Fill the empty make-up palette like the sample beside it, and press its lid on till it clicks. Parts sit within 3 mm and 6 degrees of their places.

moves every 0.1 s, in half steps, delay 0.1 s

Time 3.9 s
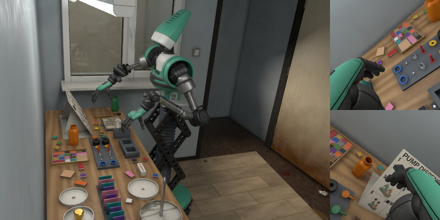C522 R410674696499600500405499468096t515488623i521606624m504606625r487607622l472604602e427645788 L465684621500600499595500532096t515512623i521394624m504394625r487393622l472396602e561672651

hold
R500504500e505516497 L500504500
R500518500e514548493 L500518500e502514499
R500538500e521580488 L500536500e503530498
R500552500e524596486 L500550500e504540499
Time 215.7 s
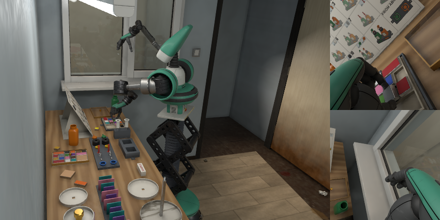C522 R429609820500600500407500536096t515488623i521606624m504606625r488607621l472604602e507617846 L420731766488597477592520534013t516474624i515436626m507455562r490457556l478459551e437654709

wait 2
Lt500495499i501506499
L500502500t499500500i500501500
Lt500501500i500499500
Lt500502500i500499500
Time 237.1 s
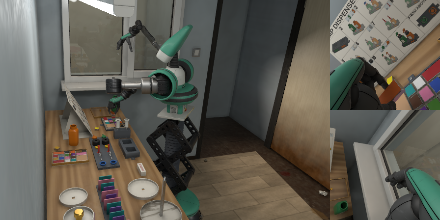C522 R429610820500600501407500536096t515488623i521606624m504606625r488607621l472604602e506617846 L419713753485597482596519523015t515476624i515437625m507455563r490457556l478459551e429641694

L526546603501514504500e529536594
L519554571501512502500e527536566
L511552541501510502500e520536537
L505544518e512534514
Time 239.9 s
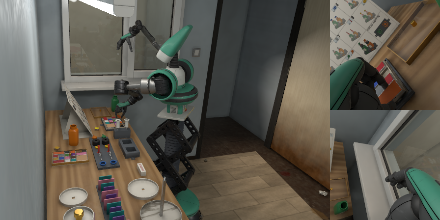C522 R429609820500600500407500536096t515488623i521606624m504606625r488607621l472604602e506617846 L427730775481597484597521511015t515476624i515437625m507455563r490457556l478459551e437654711

L500500500t501494499i501505499
L500502500t499500500i500501500
Lt500501500i500499500
Lt500502500i500499500
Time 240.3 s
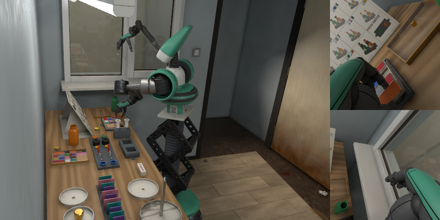C522 R429609820500600500407500536096t515488623i521606624m504606625r488607621l472604602e506617846 L426731775481597484597521511017t514477624i515435626m507455563r490457556l478459551e438654711

L500498500t500502500i500498500
L500492500t500503500i500497500
L501478497t501507500i500490500m500502503r500501504l500500502
L499458496t501508500i500488500m500502507l500501503
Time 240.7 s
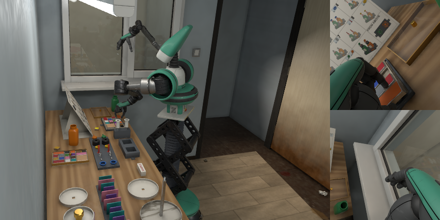C522 R429609820500600500407500536096t515488623i521606624m504606625r488607621l472604602e506617846 L427729775481597484597521511022t514481624i515431626m507455564r490457557l478459551e437653711

L498430489502502499500t501505500m500502508r500502507l501502506e480456477
L495408479503504498500m500500506e474442462
L493390457502506496500m500499504r500499503l500500503e468432437
L490384435502506496500m500499503r500500502l500500502e469416417
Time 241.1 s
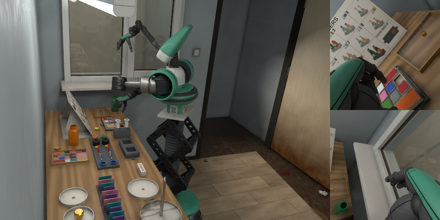C522 R429609820500600500407500536096t515488623i521606624m504606625r488607621l472604602e507617846 L426712771482597486598520509031t515486624i515422626m507457572r490459563l479460557e432643703

L486392411502504496500r500500502l500500502e474408400
L483404396502504496500e483416379
L482424380501504494500r500501501e495442356
L476436371501506494500r500501501e512460342
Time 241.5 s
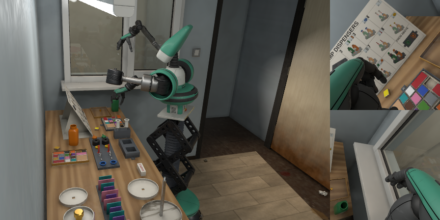C522 R429609820500600500407500536096t515488623i521606624m504606625r488607621l472604602e506617846 L423693751483598489598517506032t515486624i515422626m507456574r490459565l478461559e428627680

L470452366501506494500e530474330
L466462364503506493500e554486322
L463474366503506493500e573508326
L455478369501506494500
